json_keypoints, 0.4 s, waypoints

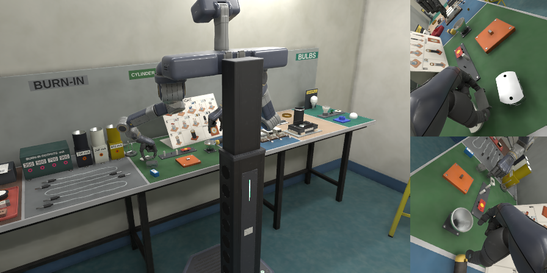R 433 -201 117, 12 -1 -99, 7 100 0, 37, tips 15 11 124, 15 83 125, 6 43 75, -10 41 66, -22 39 59. L 465 215 32, 0 -1 -100, 6 100 -1, 24, tips 15 -20 124, 16 -73 125, 7 -44 69, -10 -41 61, -21 -40 56. Base. Camera -1039 673 733, 82 -45 -36, -49 -87 -3
{"right": {"points": [419.0, -199.7, 235.7, 431.1, -229.3, 116.6, 434.9, -172.4, 116.5], "thumb": [15.2, 10.9, 124.2], "index": [15.2, 82.6, 125.3], "middle": [6.5, 43.2, 74.6], "ring": [-10.0, 40.5, 66.1], "little": [-21.7, 39.4, 59.1]}, "left": {"points": [464.6, 215.6, 151.7, 466.0, 236.7, 31.6, 463.5, 193.1, 31.8], "thumb": [15.2, -19.7, 124.3], "index": [15.9, -73.0, 125.5], "middle": [6.5, -43.8, 69.0], "ring": [-10.0, -40.6, 61.5], "little": [-21.1, -39.7, 55.8]}, "base": [0.0, 0.0, 0.000]}

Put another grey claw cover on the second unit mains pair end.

{"right": {"points": [420.0, -200.0, 236.5, 431.8, -230.2, 117.4, 435.5, -172.8, 117.1], "thumb": [15.5, 10.7, 124.2], "index": [15.4, 82.8, 125.3], "middle": [6.5, 43.2, 74.7], "ring": [-10.0, 40.5, 65.8], "little": [-21.4, 39.4, 58.8]}, "left": {"points": [467.4, 179.7, 221.7, 468.3, 193.9, 101.6, 466.8, 164.1, 101.8], "thumb": [16.3, -36.3, 121.3], "index": [17.4, -56.9, 122.0], "middle": [6.5, -43.8, 65.7], "ring": [-10.0, -41.0, 58.2], "little": [-21.2, -40.3, 53.5]}, "base": [-0.1, 0.6, 0.001]}
